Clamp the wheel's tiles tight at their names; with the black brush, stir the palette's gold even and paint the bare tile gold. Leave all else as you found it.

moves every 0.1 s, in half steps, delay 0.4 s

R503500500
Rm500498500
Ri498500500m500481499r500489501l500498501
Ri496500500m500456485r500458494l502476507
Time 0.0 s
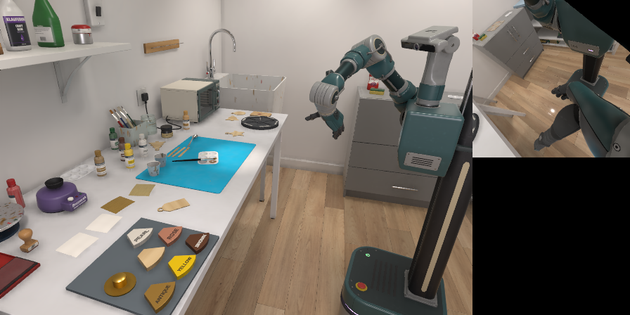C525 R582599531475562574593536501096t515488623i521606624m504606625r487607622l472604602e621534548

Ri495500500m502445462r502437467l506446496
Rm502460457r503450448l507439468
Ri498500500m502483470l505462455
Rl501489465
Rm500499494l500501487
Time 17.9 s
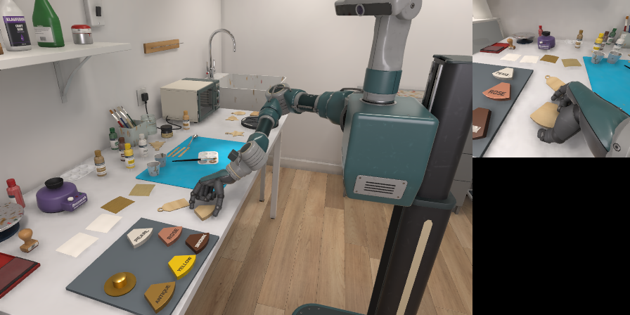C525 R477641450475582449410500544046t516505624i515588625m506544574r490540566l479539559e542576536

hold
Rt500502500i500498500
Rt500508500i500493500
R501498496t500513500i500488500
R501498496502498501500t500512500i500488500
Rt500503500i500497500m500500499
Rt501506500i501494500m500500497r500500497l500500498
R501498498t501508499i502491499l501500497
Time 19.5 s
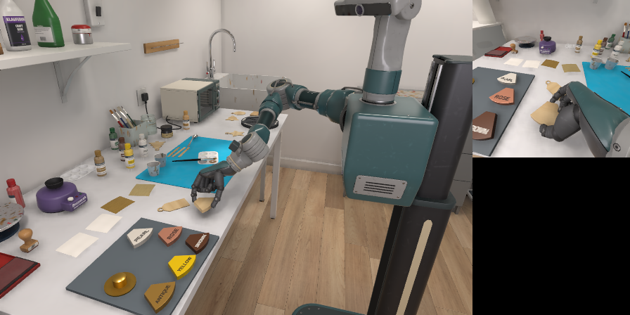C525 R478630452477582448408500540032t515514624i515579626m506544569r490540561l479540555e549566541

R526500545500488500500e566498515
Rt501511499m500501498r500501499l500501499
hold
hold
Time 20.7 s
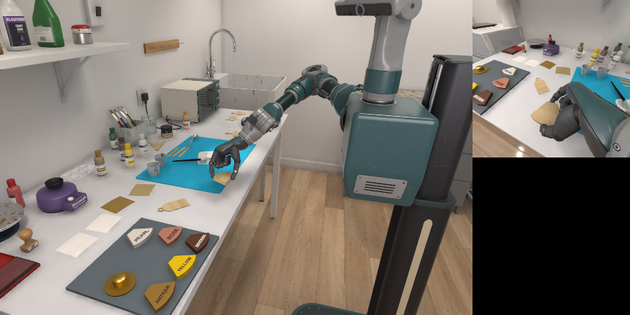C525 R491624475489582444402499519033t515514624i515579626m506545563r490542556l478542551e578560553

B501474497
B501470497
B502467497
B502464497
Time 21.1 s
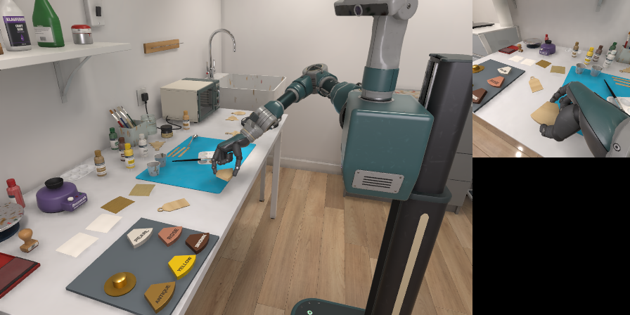C525 R493624483488582444402499519033t515514624i515579626m506545563r490542556l478542551e580560560

R501500498 B502461496
Rt502511499r500501500 B502459496
B502456496
B502454496
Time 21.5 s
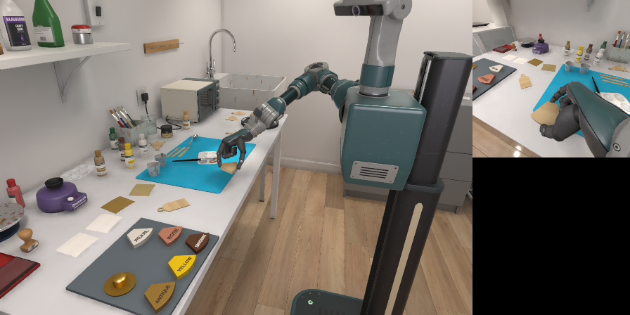C525 R496624497488582444402499520033t515514624i515579626m506545563r490542556l478542551e584560574

R501498498 B502451495
B502449495
B502447495
B503446495
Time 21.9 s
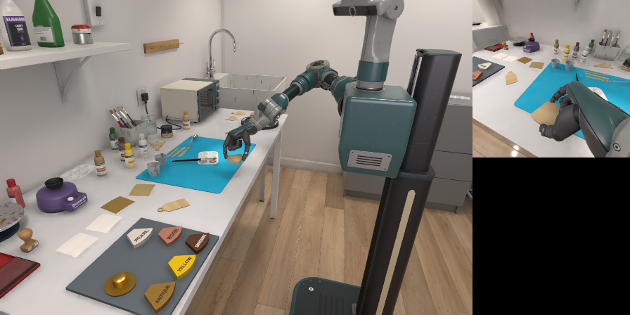C525 R501624516487582444402499521033t516514624i515579626m506545563r490543556l478542551e590560592

B503445495
B503443495
B502442495
B502442494
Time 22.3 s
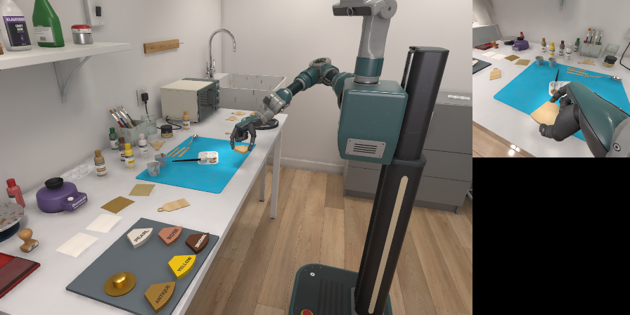C525 R508624540486582444403499523033t516514624i515579626m506545563r490543556l478542551e598560614

B503442494
B503441494
B503441495
B502442495
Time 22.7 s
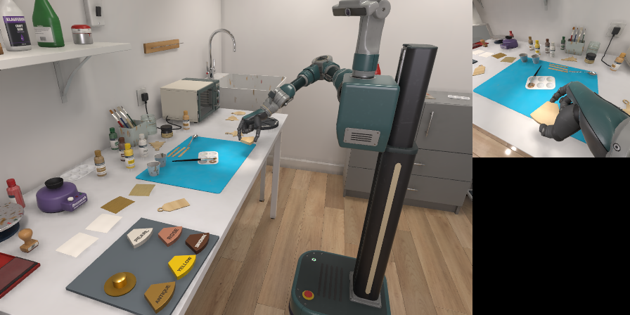C525 R515624565486582445403499524033t516514624i515579626m506545563r490543556l478542551e606560637

B503443495
B503444494
B503444495
B502445495
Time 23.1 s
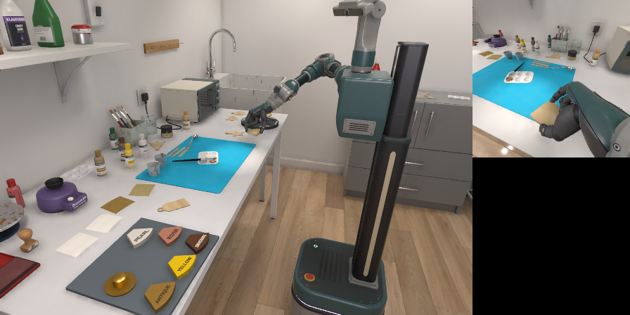C525 R523624590485582445403499526033t516514624i515579626m506545563r490543556l478542551e615560661

B502447495
B502450495
B502452495
B502453496
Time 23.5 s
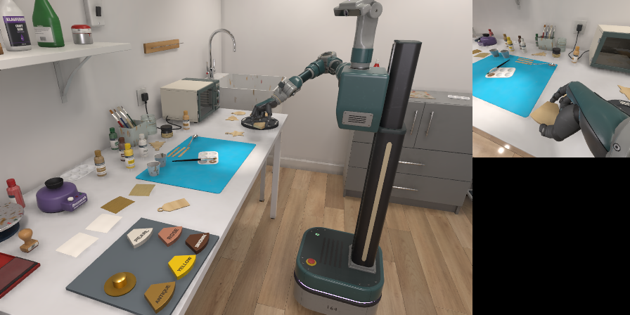C525 R531624615484582445404499527033t516514624i515579626m506545563r490543556l478542551e624560684

B502455496
B502458496
B502461496
B502464497
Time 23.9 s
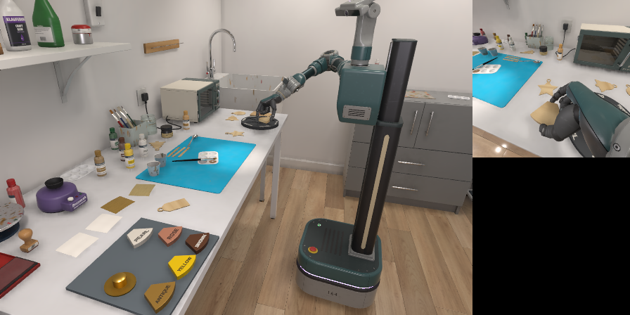C525 R538624633483582445404499529033t516514624i515579626m506545563r490543556l478542551e631560699

B502468497
B501471497
B501474497
B501477498
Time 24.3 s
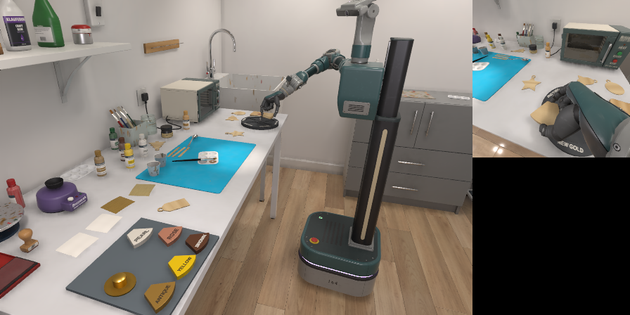C525 R545624653482582445405499530033t516514624i515579626m506545563r490543556l478542551e640560720

B501481498
Rt500511499 B501484499
B501488499
B500492499
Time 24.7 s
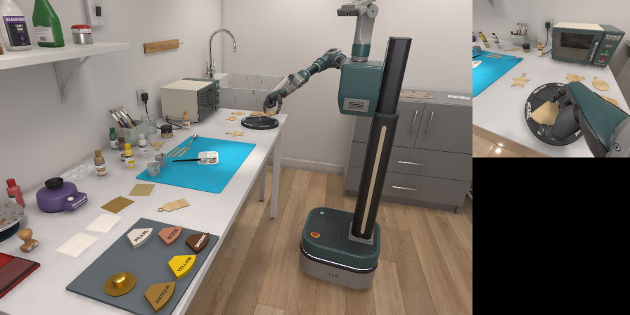C525 R549624663482582446405499531033t516514624i515579626m506545563r490543556l478542551e644560729

B500496499
hold
hold
hold
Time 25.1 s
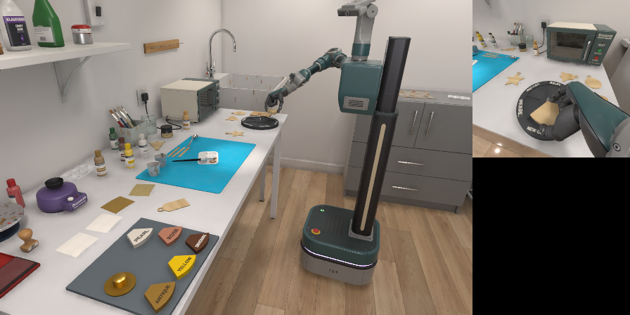C525 R551624670482582446405499531033t515514624i515579626m506545563r490543556l478542551e646560735

hold
hold
R491520478
R482540461500498500500
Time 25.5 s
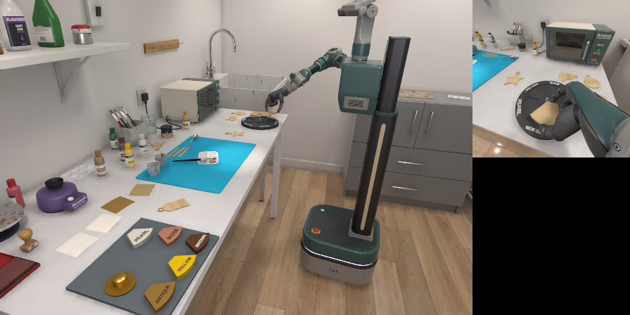C525 R551624670482582446405499531033t515514624i515579626m506545563r490543556l478542551e647560736

R481550463
R488544476
R497526488
hold
hold
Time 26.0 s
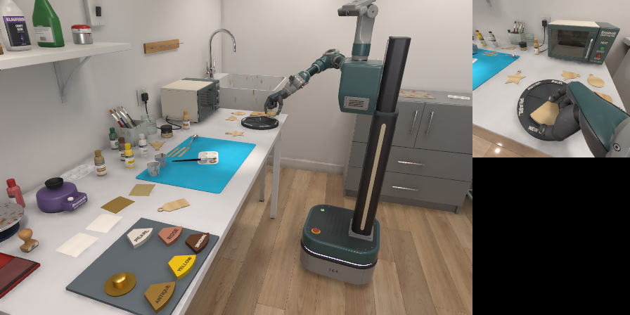C525 R549630665483582445405500530033t515514624i515579626m506545563r490543556l478542551e639565736

hold
hold
R503502500
R504504501501498498500
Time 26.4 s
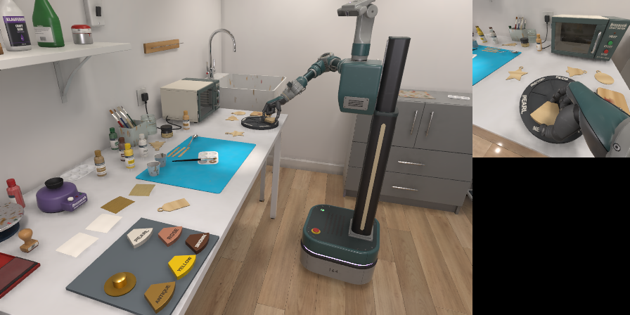C525 R548634663482582445405500530033t515514624i515579626m506545563r490543556l478542551e637567735

R504504501
R501504498
R501506498
R500504497
hold
R501500498
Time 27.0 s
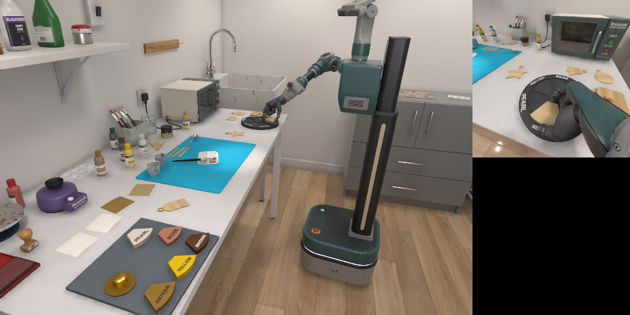C525 R548635664483582446404500529033t515514624i515579626m506545563r490543556l478542551e637567735

hold
hold
Rt500508499i500492499
Rt500503500i500497500
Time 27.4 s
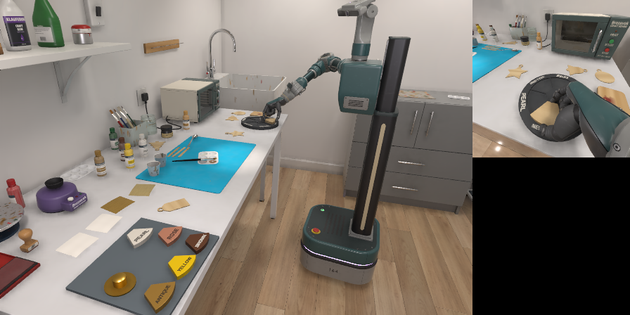C525 R548636664483582446404500529033t515514624i515579626m506545563r490543556l478542551e637568735

Rt500499500i500501500
Rt500499500i500501500
Rt500498500i500502500
Rt500498500i500502500
Rt500498500i500502500
Rm500500502r500499501l500499501
Rm500499506r500500503l500500503
R498500499m500498507r500498506l501498505
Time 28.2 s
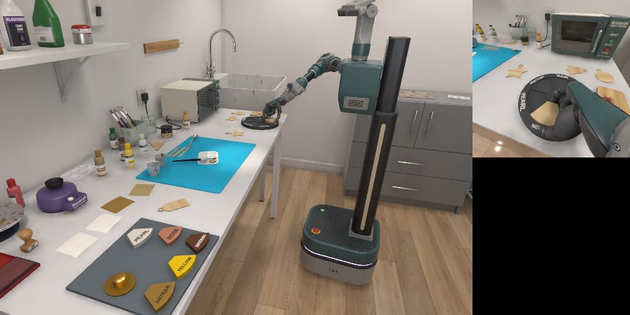C525 R548636664483582446404500529036t515512624i515581626m506545563r490543556l478542551e637568735

R494500501m500499507r500499503l500499503
R490500500m500500505r500497504l501498504
R489500502m500500504r500498503
R490500500m500500502
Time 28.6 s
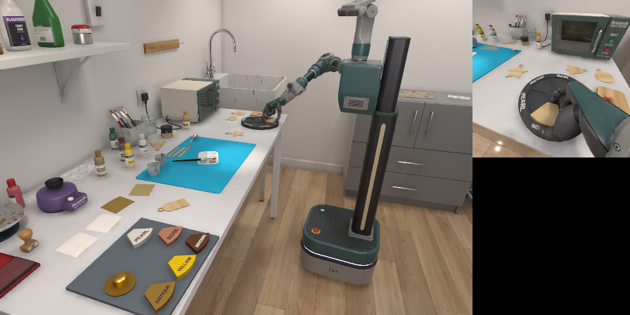C525 R548636664483582446404500529038t515510624i515583626m506544565r490542557l478541552e637568735

Rr500500502l500500502
R498498499
R501496498t500502500r500501501
R502492497r500501501
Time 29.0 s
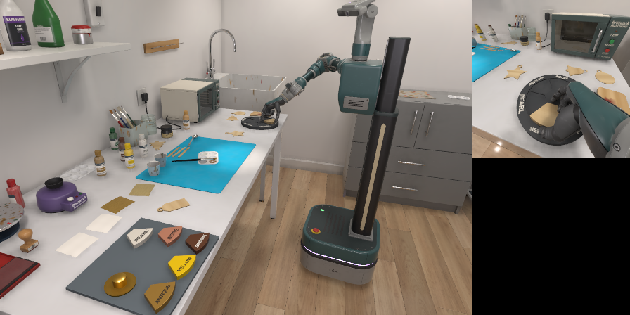C525 R546636665484582446404500529039t515510624i515583626m506543574r490539564l479539558e636567735

R505484496t499503500
R506470495
R504460491t500501500e507474500
R490460470500502500500t500499500e476474495
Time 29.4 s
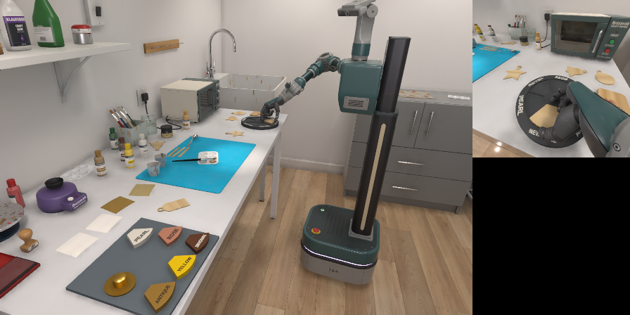C525 R546636665484582446404500529039t515509624i515583626m506543574r490540565l478539559e636567735

R472466444500504500500
R455476416500508500500
R445486401500512500500e383512459
R441490393500514500500e372516444
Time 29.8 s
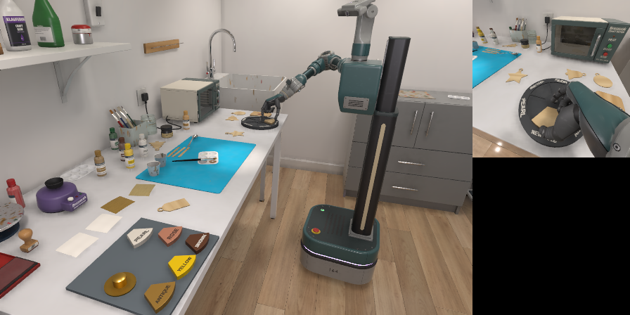C525 R546629664483582446405500530037t515511624i515583626m506543574r490540566l478539559e635563735

R442494391500516500500e375514433
R442498391499518502500e379516418
R442500391500520503500
R442498391502520501500
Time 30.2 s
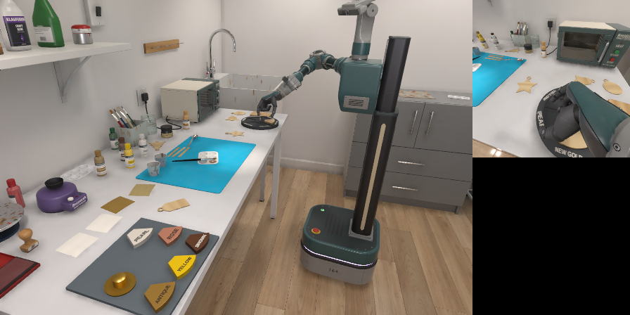C525 R536625646480582447407501536038t515510624i515583626m506543574r490540566l478539559e612564727

R442498391500518500500
R442502391499516502500
R444502395500516503500
R450502407502512501500
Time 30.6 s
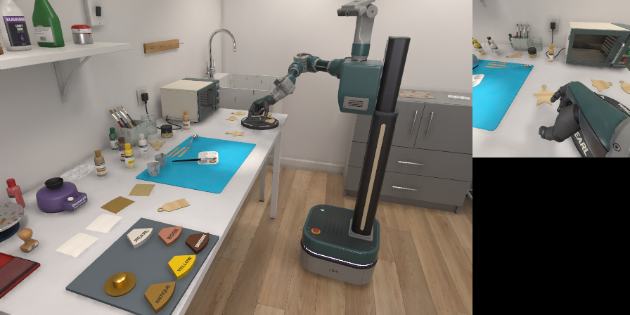C525 R524625623473582450412500548038t515510624i515583626m506543574r490540566l478539559e587567707

R459502424500508500500
R479502459e483518452
R495500486
hold
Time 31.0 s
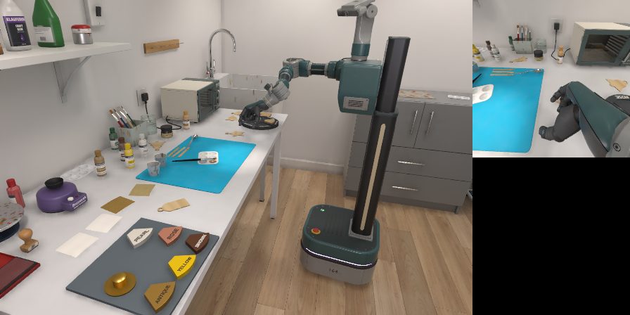C525 R511625601467582453418500558038t515510624i515583626m506543574r490540566l478539559e573571683

hold
hold
hold
R500500500
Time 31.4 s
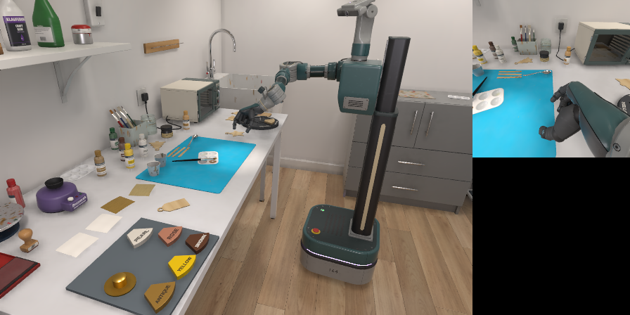C525 R507625593466582454420501560038t515510624i515583626m506543574r490540566l478539559e571573678

hold
hold
hold
B500502501
B501507502
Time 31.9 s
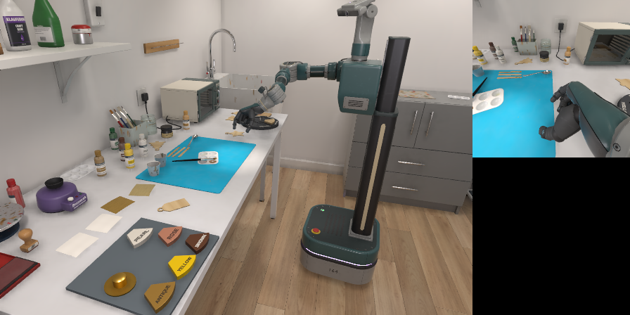C525 R507625593466582454420501560038t515510624i515583626m506543574r490540566l478539559e571573678

R501500498 B503514505
B505523508
B506531511
B507538513
B508543515
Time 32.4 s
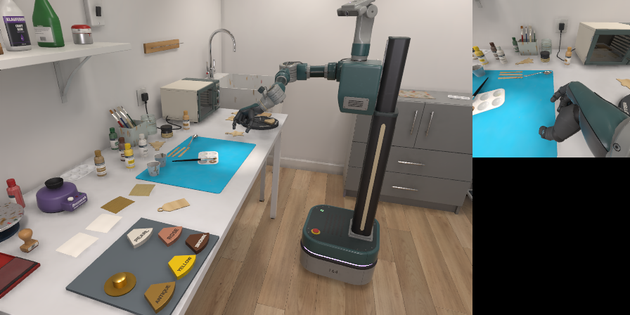C525 R506625591466582453419501559038t515510624i515583626m506543574r490540566l478539559e569573675

B510549517
B511554519
B511559520
B512563521
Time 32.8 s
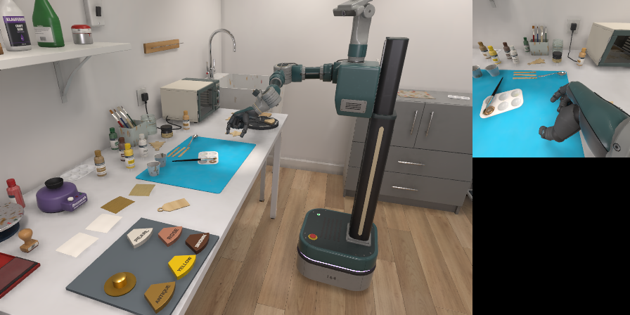C525 R498625572468582452417501556038t515510624i515583626m506543574r490540566l478539559e558573659

B512566523
B512568524
B512569524
B513569524
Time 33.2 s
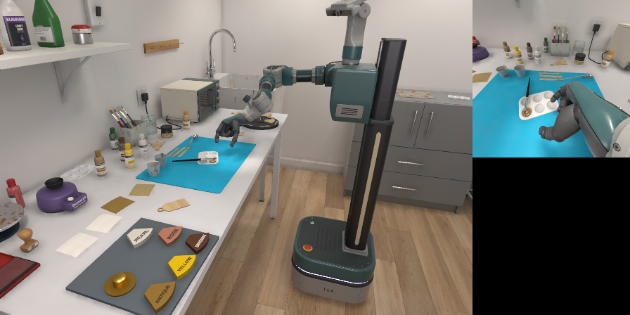C525 R488625547471582451415501552038t515510624i515583626m506543574r490540566l478539559e546573640

B513568524
B513566523
B512564522
B511561521
